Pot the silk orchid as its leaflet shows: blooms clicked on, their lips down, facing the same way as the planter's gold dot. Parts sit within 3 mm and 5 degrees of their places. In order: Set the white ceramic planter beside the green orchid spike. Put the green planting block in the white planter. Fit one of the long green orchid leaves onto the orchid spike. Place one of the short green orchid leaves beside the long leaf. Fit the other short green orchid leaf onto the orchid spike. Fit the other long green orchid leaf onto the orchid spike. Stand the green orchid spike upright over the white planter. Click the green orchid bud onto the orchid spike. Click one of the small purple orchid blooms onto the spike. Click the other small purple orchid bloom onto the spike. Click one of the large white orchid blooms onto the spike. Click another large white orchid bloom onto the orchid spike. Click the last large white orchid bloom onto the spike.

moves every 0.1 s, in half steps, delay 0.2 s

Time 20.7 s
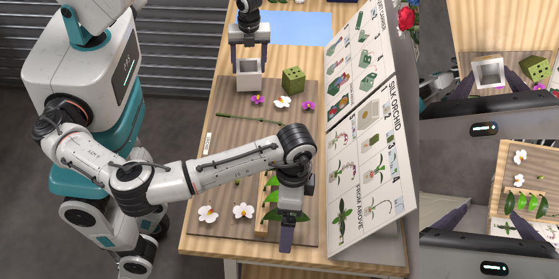C548 R528736392500600500517500599128e454680379 L516767558500600500600500498082e466685612

hold
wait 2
L511476481501494498500
L521454461503488495500
L535430444507482493500
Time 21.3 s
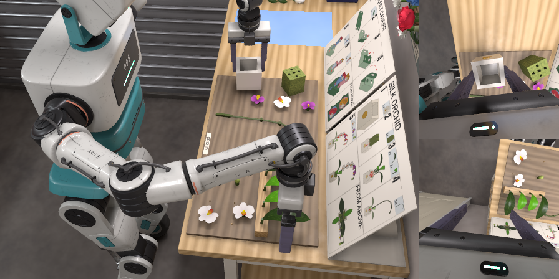C548 R528736392500600500516500599128e454680379 L516766558500600500600500498082e466684612

L539418435508474491500e547446435
L545422419511464488500e552440417
L546442408510454485500e553444401
L542470396507442483500
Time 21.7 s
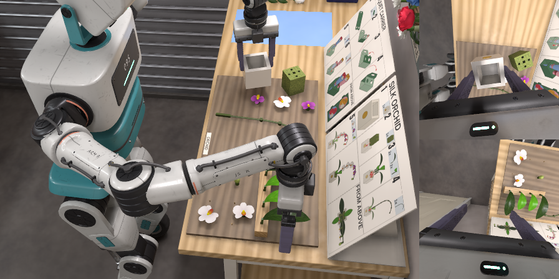C548 R528736392500600500517500599128e454680379 L523753547504600505599496512082e474676602

L538494388502432482500
L528514384495424487500
L522522382488422492500e537508392
L516530380482424498500e530518399
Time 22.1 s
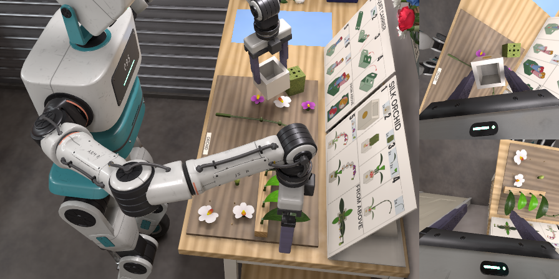C548 R528736392500600500517500599128e454680379 L532746525511598514584483551082e486668578

L512536380480430501500e526532409
L509548390481440504500e521540420
L505560407484452506500e517548429
L502566441489468505500e513548456
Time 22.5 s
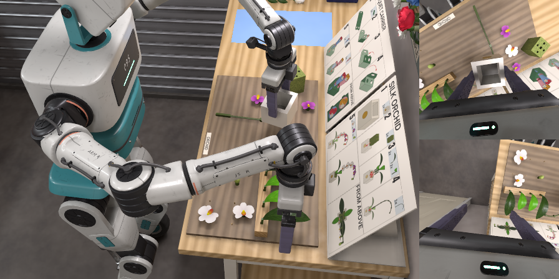C548 R528736392500600500517500599128e454680379 L536753499505600508542490590082e493672556

L500562471493480503500e509540480
L502544494494490501500e506524499
L500526500e503514502
L499508502e503504499
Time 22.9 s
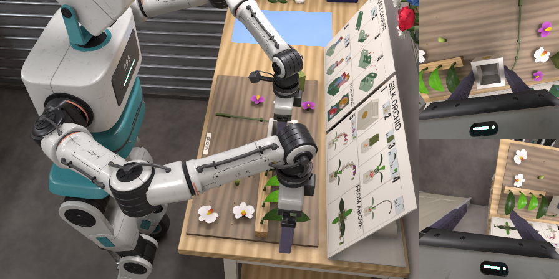C548 R528736392500600500517500599128e454680379 L536767484500600501517499599082e496682545

Le501500498
hold
hold
hold
